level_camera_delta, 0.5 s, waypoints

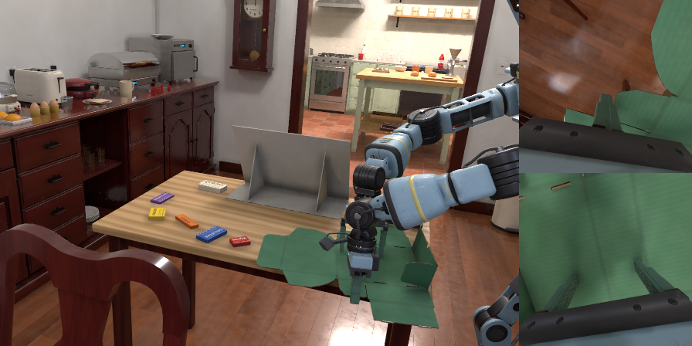R 327 603 1169, -3 98 -21, -99 0 14, 99. L 262 614 934, -2 98 -18, 13 18 98, 0. Base. Camera 619, 2 32 95, 100 -5 0

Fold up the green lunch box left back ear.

R502512501500500499500 L500490511500500499500 B500500500
